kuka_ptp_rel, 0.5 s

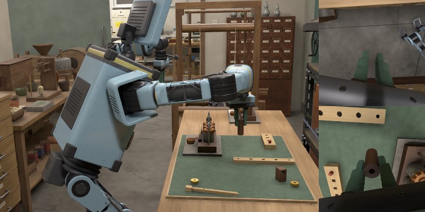R joints 130 47 -101 97 -82 88 -26, 534 -263 164, 1 -1 -100, -96 26 -1, 25. L joints 153 67 -108 114 109 -99 0, 428 348 263, 0 0 -100, -73 -69 0, 14. Torso joints 400. Base. Camera -460 -1705 671, 38 89 -24, 92 -40 -3

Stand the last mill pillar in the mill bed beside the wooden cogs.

R: PTP_REL {A1 6.80, A2 -1.07, A3 3.61, A4 14.76, A5 7.03, A6 3.79, A7 16.19}
R: GRIP(0.0)
L: PTP_REL {A1 -0.20, A2 0.00, A3 -0.12, A4 0.03, A5 -0.11, A6 0.17, A7 -0.01}
SET_torso({t1 1.2})
